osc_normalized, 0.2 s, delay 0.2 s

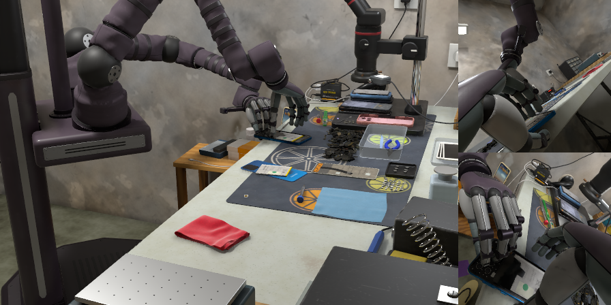R 565 -271 38, 0 0 -100, 86 51 0, 90, tips 15 -10 140, 21 95 141, 4 95 140, -13 95 136, -27 98 121. L 524 -200 7, -11 -81 -57, 7 57 -82, 30, tips 15 -20 140, 21 -65 141, 4 -65 141, -13 -65 136, -27 -68 121. Camera -153 -1778 564, 32 88 -34, 94 -35 -3

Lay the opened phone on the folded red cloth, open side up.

[0.003, 0.003, -0.041, 0.000, 0.000, 0.000, -0.58, 0.000, 0.000, 0.000, 0.000, 0.000, 0.000, 0.000, 0.000, 0.000, 0.000, 0.000, 0.000, 0.000, 0.000, 0.000, -0.003, -0.001, 0.032, 0.000, 0.000, 0.000, 0.48, 0.000, 0.000, 0.000, 0.000, 0.000, 0.000, 0.000, 0.000, 0.000, 0.000, 0.000, 0.000, 0.000, 0.000, 0.000]
